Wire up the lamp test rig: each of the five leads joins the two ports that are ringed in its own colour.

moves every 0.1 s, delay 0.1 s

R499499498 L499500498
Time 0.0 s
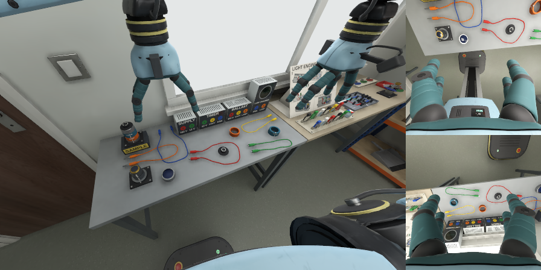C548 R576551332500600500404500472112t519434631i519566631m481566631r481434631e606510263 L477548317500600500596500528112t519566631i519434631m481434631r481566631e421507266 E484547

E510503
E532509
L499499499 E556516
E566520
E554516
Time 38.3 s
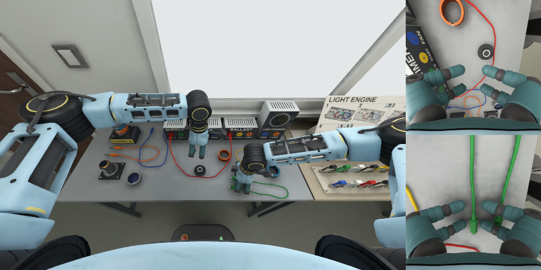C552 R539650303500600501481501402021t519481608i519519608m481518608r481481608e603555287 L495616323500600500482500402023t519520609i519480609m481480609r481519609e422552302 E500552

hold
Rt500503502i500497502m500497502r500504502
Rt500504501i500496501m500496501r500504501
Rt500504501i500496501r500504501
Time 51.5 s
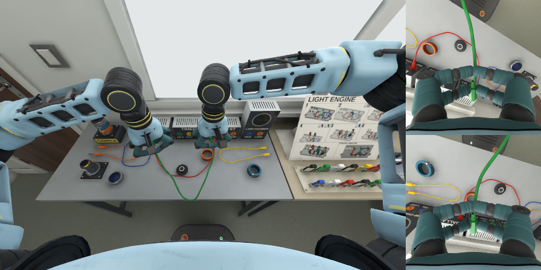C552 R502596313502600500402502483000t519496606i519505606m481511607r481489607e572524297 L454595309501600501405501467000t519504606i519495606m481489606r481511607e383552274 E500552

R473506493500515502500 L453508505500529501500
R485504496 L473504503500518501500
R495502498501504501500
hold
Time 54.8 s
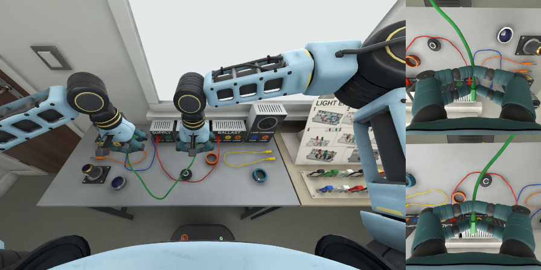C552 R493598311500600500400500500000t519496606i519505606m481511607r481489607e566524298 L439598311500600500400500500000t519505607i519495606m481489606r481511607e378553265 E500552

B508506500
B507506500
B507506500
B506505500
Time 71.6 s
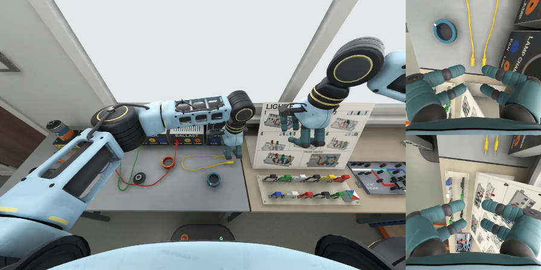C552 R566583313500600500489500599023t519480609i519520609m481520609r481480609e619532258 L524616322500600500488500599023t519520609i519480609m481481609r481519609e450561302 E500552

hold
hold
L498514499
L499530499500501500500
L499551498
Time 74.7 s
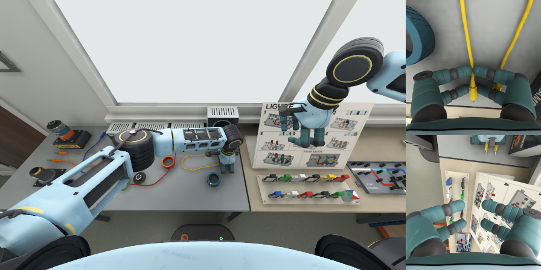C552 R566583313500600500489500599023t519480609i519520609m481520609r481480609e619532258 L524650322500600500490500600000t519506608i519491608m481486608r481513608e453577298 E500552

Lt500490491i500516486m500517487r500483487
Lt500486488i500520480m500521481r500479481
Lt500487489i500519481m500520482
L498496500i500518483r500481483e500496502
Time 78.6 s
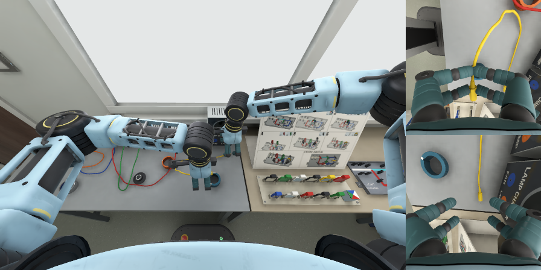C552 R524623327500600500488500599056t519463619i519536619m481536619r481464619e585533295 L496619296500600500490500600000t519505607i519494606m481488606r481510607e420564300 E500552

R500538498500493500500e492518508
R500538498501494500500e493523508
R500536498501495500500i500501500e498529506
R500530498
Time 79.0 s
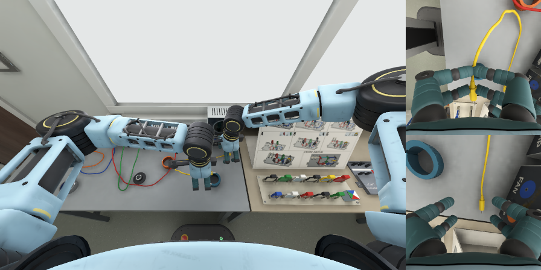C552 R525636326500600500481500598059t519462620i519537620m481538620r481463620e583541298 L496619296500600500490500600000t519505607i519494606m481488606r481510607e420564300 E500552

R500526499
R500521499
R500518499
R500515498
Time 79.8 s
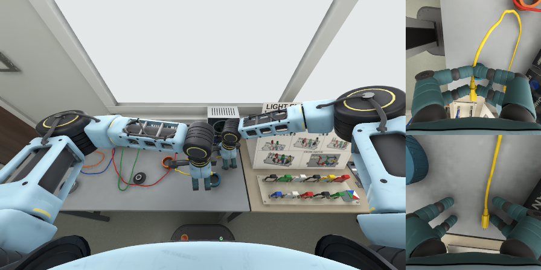C552 R525647327500600500480500598059t519462620i519538620m481538620r481463620e582549300 L496619296500600500490500600000t519505607i519494606m481488606r481510607e420564300 E500552

hold
Rr500499501
hold
Rt500500501m500500501
hold
Ri500501501r500498501
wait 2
R500506499t500513490i500488490m500487490r500512490
R500509499
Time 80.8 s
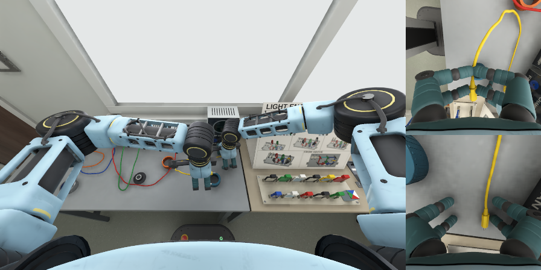C552 R525647327500600500480500598055t519465619i519536619m481536619r481464619e582549300 L496619296500600500490500600000t519505607i519494606m481488606r481510607e420564300 E500552

R500510499t500511491i500489491m500489491r500512491
R500508499t500508496i500491495m500492495r500509495
R500506498t500503498i500495498r500505498
R500506498t500510493i500484490m500484490r500515490
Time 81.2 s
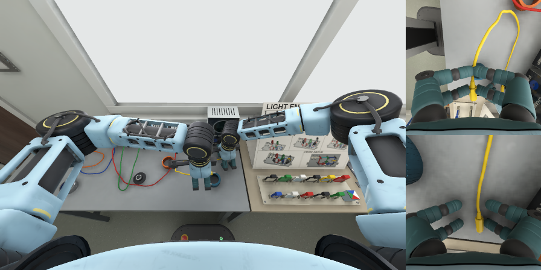C552 R524650327500600500480500598029t519478609i519523609m481523609r481477609e581551300 L496619296500600500490500600000t519505607i519494606m481488606r481510607e420564300 E500552

Rt500516489i500478483m500477483r500522483
R500505499t500514491i500481486m500481486r500519486
Rt500497503i500508507m500508507r500493507
R501503499m500512509r500489509
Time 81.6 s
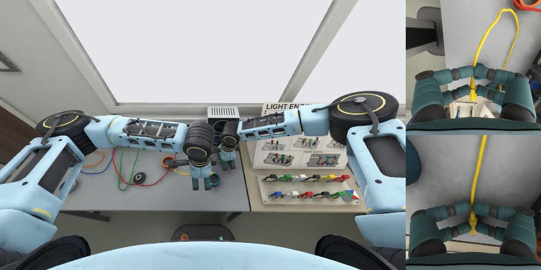C552 R524651326500600500480500598001t519489606i519506601m481510602r481489602e581551300 L496619296500600500490500600000t519505607i519494606m481488606r481510607e420564300 E500552

Rt500490505m500514510r500487510
R501504499t500490504m500509505
R500501499t500492504i500505503r500492505
Rt500493503i500504502m500507504r500492504
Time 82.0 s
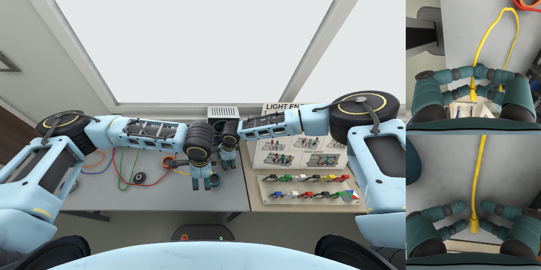C552 R524650327500600500480500598021t519480608i519518608m481519608r481482608e581551300 L496619296500600500490500600000t519505607i519494606m481488606r481510607e420564300 E500552

R500502499t500495503r500492504
hold
Ri500502501m500504503
R500504498t500498502m500503503r500496503
R500506498t500499502i500501501r500497503
R500509498m500502502
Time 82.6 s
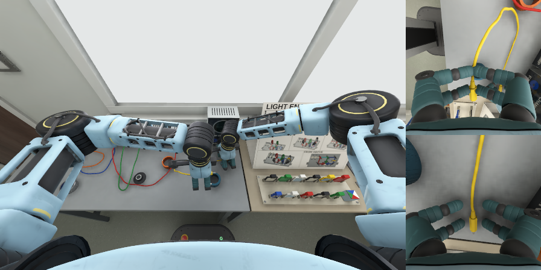C552 R524649327500600500480500598027t519478610i519521610m481522610r481478610e581551300 L496619296500600500490500600000t519505607i519494606m481488606r481510607e420564300 E500552

R500511498t500500502i500500501m500501502r500498503
R501512498
Rt500500502i500499500m500500502r500499503
Rt500501502
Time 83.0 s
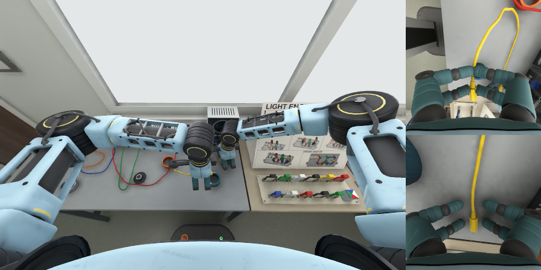C552 R524650328500600500480500598026t519479609i519521609m481522610r481479609e581552301 L496619296500600500490500600000t519505607i519494606m481488606r481510607e420564301 E500552

R500512499500500500500m500499502
Ri500499500r500499502
R500512499
Rt500501501i500499500m500498501r500500502
Rm500498502
Rt500501502m500498502
Ri500499501r500500503
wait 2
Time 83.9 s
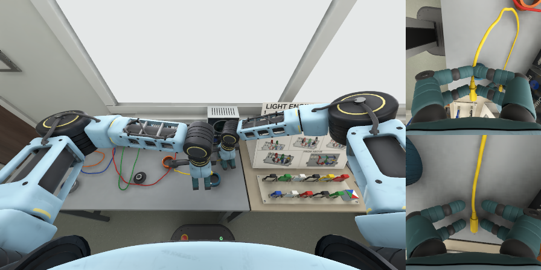C552 R524650328500600501479499598021t519482609i519519609m481518609r481480609e581552301 L496619296500600500490500600000t519505607i519494606m481488606r481510607e420564301 E500552

Rt500505501i500495500m500495501r500504501
hold
Rt500504501r500504501
Rt500504501i500496501m500496501r500504501
Rt500503502m500496502r500503502
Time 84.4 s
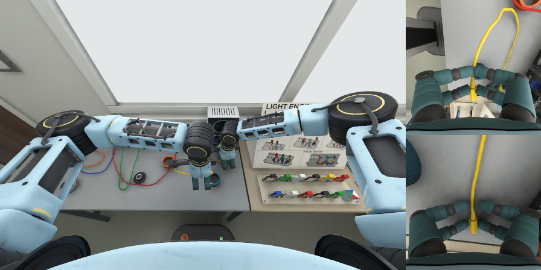C552 R524650328500600501479499598010t519487607i519514607m481513608r481485607e581552301 L496619296500600500490500600000t519505607i519494606m481488606r481510607e420564301 E500552

Rt500503502i500497502m500502502r500498502
Rt500503502i500497502
Rt500503502i500497502
Rt500503502i500497502
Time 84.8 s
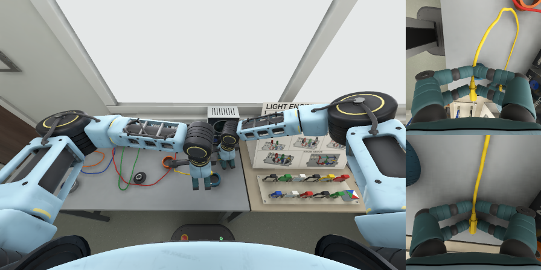C552 R524650328500600501479499598001t519492607i519510607m481512607r481486607e581552301 L496619296500600500490500600000t519505607i519494606m481488606r481510607e420564301 E500552

Rt500500501i500499501m500499501r500501501
Rt500506496i500490493m500489494r500511494
Rt500511491i500482485m500482485r500518486
R502502499t500512489i500480481m500480482r500520483 L497496501500497500500i500518483
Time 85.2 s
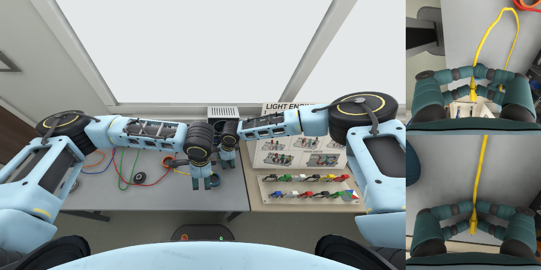C552 R524651328500600501480499598000t519493606i519509606m481511606r481488606e581552300 L496619296500600500490500600000t519505607i519494606m481488606r481510607e420564301 E500552

R502487498i500481483m500481483r500518484 L490486503500490500500
R501470498500497500500t500511491i500482484m500481484r500518485 L480475506500480500500
R497452497500491500500t500511492i500484486e510474495 L469464508500469500500
R493441495500481500500e508467494 L457460511500460500500
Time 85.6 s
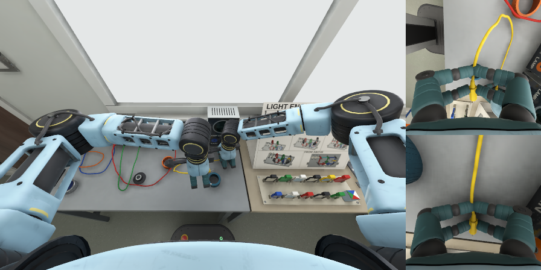C552 R524645326500600501478499598000t519495605i519506605m481511606r481488606e583547298 L492614297500600500476500597000t519505607i519494606m481488606r481510607e414561298 E500552

R489431494500468500500i500484485m500481483 L447461515500454500500
R485424493500457500500t500511491i500483484r500519484 L438468519500451500500
R481420491499450499500 L433477521500450501500
R473425486499446499500m500480482e492470496 L430486521500451501500
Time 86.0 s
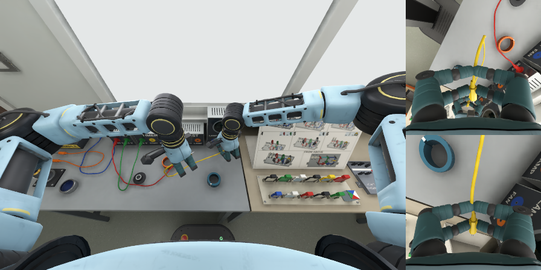C552 R521622325499600501444498583000t519495606i519506606m481510607r481488606e586536296 L474601303501600500431500572000t519505607i519494606m481488606r481510607e397556289 E500552

R459435479499444499500r500519483 L429494522499452501500
R445455475499444500500 L430503522500456501500
R433480474499449500500 L433515523500460501500
R430508481499459500500e438510518 L442531524500470501500
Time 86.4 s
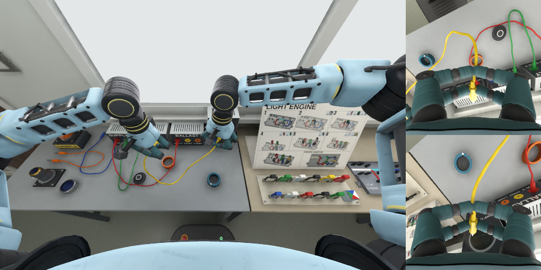C552 R507602319500600500405499533000t519495606i519506606m481510607r481488606e576530298 L451600311501600500403501526000t519505607i519494606m481488606r481510607e382555274 E500552

R435534493500474500500e437520516 L458548524500482501500
R446553506500486501500e440531513 L473561524500493501500
R459566517e449541509 L485567525
R472569524e459545505 L493565525501501501500e509518511
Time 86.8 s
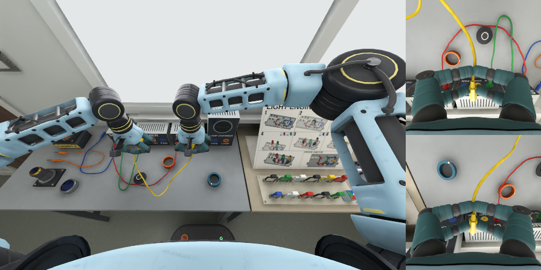C552 R486613317501600499400501502000t519495606i519506606m481510607r481488606e556539303 L437616319500600499400501504000t519505607i519494606m481488606r481510607e381560269 E500552

R485567527e469545502 L497559524e512516515
R494558526e478539499 L500549521e513515515
R500546521 L501538517501501500500
R501531514 L502526511
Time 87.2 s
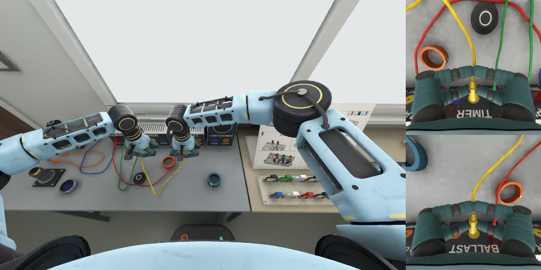C552 R480635326500600498400500502000t519495606i519506606m481510607r481488606e547552303 L436635327500600499400500505000t519505607i519494606m481488606r481510607e385565273 E500552

R502517507 L501515505
L501506501
R501501501501500500500
R501500500
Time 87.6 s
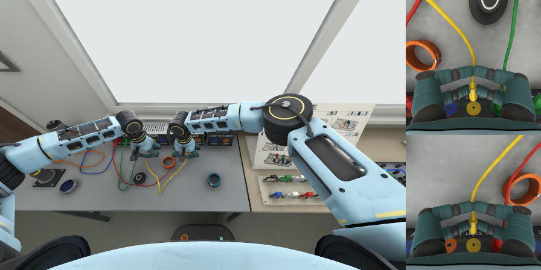C552 R480641329499600499400499502000t519495606i519506606m481510607r481488606e546555303 L436640329500600499400500506000t519505607i519494606m481488606r481510607e386566274 E500552

hold
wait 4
R502499499
L502499500
hold
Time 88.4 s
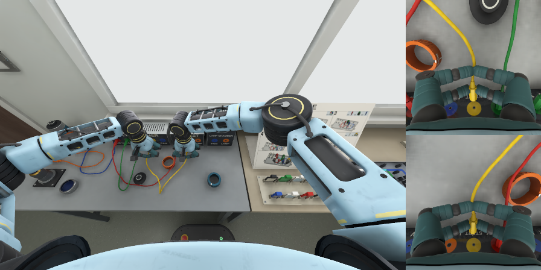C552 R480641329500600500400500502000t519495606i519506606m481510607r481488606e546555303 L436640329500600500400500506000t519505607i519494606m481488606r481510607e386566275 E500552

hold
hold
hold
R501499502502499500500 L500499504501500500500
R501499506503497500500 L500499509
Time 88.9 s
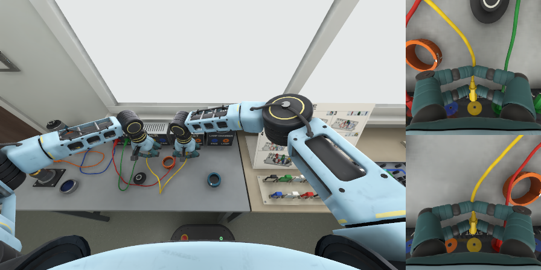C552 R480641329500600500400500501000t519495606i519506606m481510607r481488606e546555303 L436640330500600500400500506000t519505607i519494606m481488606r481510607e386566275 E500552

R501498509504496500500 L500499513501499500500
R501498511504496500500 L501499513
R501498511 L501500513
R501499512 L501499512
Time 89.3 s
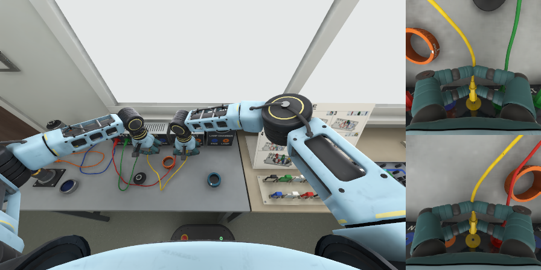C552 R480640333500600504400500497000t519495606i519506606m481510607r481488606e545555302 L436640334500600500400500505000t519505607i519494606m481488606r481510607e388567277 E500552

R501499513501499501500 L501499513
R501500514 L501499513
R501500515 L501499511
R501500515t500512490
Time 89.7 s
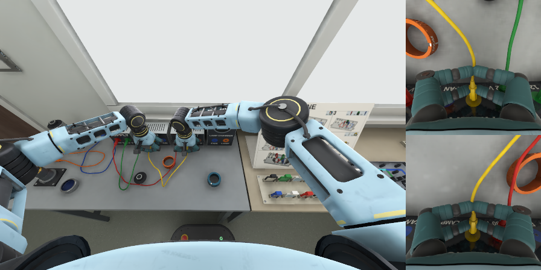C552 R480640338499600505400499496000t519495606i519506605m481510607r481488606e544557304 L436640338500600501400500505000t519505607i519494606m481488607r481510607e390568280 E500552

R501500512i500483484
R502500509 Lr500481482
hold
hold
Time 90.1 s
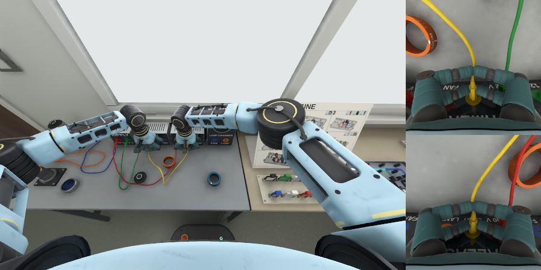C552 R480640340499600505400499496000t519495606i519506606m481510607r481488606e543558304 L436640339500600501400500505000t519505607i519494606m481488607r481510607e390568281 E500552

R502500503 L501499503
R502500501 L501499501
R502500500
L501499501
hold
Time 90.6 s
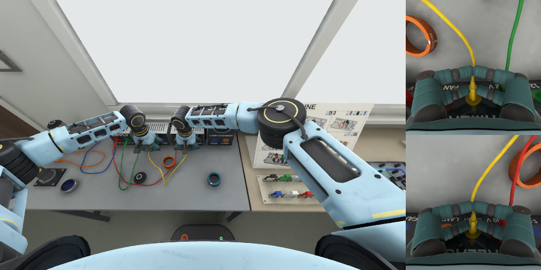C552 R480640339499600505400499496000t519495606i519506606m481510607r481488606e544557303 L436640338500600501400500505000t519505607i519494606m481488607r481510607e390568280 E500552

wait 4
Rt500510492i500485486m500482483r500518485 Lt500489490i500516485m500518484r500483484
Rt500501498i500495495m500491493r500509494 Lt500498496i500505494m500509493r500492493
Rt500490502i500508502m500504500r500497501 Lt500510501i500492501m500497500r500504500
Rt500486503i500513504m500509502r500492503 Lt500514502i500486503m500492502r500509502
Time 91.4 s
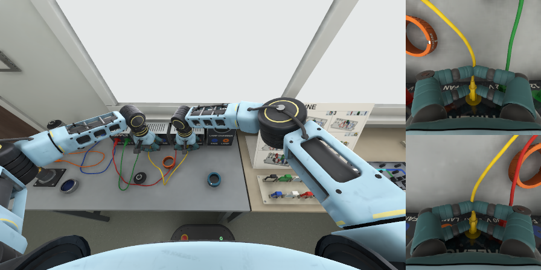C552 R480640339499600505400499496000t519493606i519508606m481512608r481487607e544557303 L436640338500600501400500505000t519508607i519493605m481488607r481512607e389568279 E500552

R501500501t500485503i500514503m500509502r500492503 Lt500514502i500485504m500491502r500509502
R501500500t500490502i500509502m500508501r500493502 Lt500507501i500489503m500493502r500507502
Rt500497500m500503500r500497500 Li500496501m500497501r500503501
Rt500501500i500501500 Lm500500501
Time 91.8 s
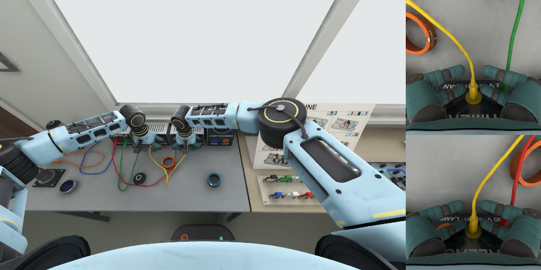C552 R480641339499600505400499496025t519479609i519520609m481520609r481480609e544557302 L436640337500600501400500505025t519520609i519479609m481480609r481520609e389567278 E500552

R501493496m500499500r500501500 L501493496t500499500i500501500m500501500r500499500
R501482493e503487502 L501483492
R497470486e504479502 L494470489e496494498
R490460478499501500500e500474501 L483459486e483482484
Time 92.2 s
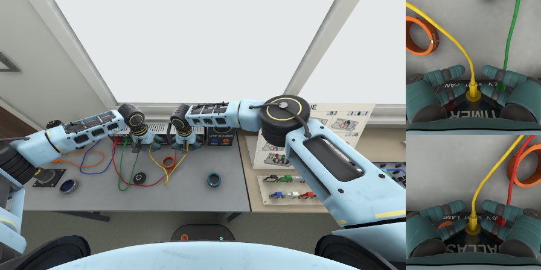C552 R480636337499600505400499496023t519480609i519520609m481520609r481480609e545553302 L436636336500600501400500505023t519519609i519480609m481480609r481519609e388566277 E500552

R480456471497502500500 L469455487500499500500
R471456467496502499500 L457456489
R468462468496502499500 L455464492499499500500
R472470473497502500500 L461471495
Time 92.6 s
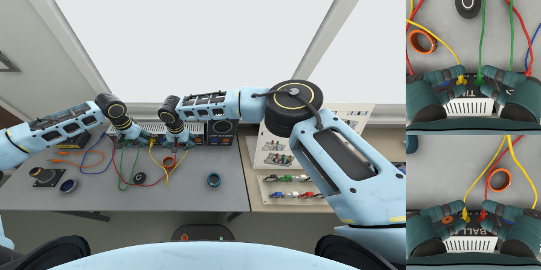C552 R472621327500600502400500498023t519480609i519520609m481520609r481481609e541546302 L423621332500600501400500504023t519519609i519480609m481480609r481519609e380559269 E500552

R482480482 L474481497
R492490490498501501500 L488489498499499501500
hold
hold
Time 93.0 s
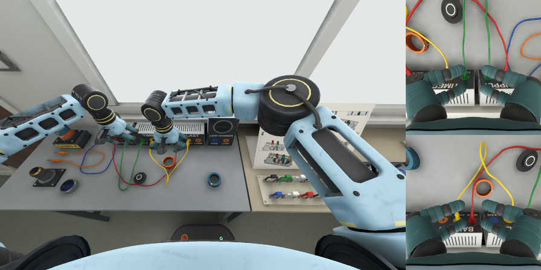C552 R467616323499600500400499500023t519480609i519520609m481520609r481481609e539544301 L417616332500600500400500503023t519519609i519480609m481480609r481519609e379557265 E500552

R501500499500500500500
hold
L500499499
R501499499
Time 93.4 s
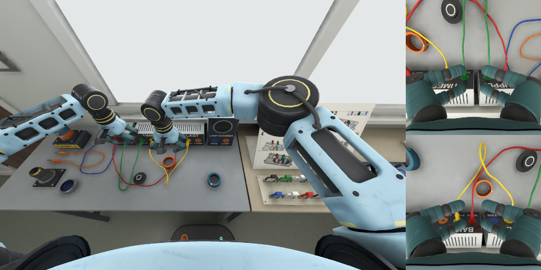C552 R467617323500600500400500500023t519480609i519520609m481520609r481481609e539544301 L417617332500600500400500503023t519519609i519480609m481480609r481519609e379557265 E500552

hold
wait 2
B500503500
B499512499
B497525499
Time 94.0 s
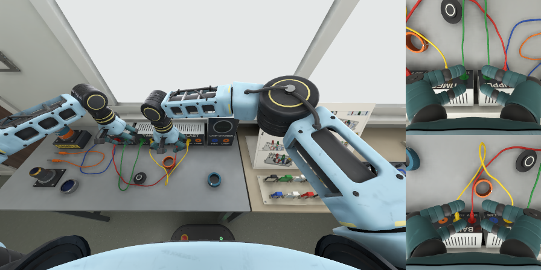C552 R466616323499600500400499500023t519480609i519520609m481520609r481481609e537544301 L416616332500600500400500503023t519519609i519480609m481480609r481519609e377557265 E500552

B496538498
B495547498
B494553498
B494555498
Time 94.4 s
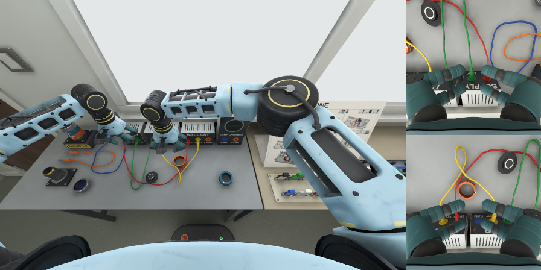C552 R466616323500600500400500500023t519480609i519520609m481520609r481481609e538544301 L416617332500600500400500503023t519519609i519480609m481480609r481519609e378557265 E500552

L502499499 B495552497
B495546497
B496537498
B497525499
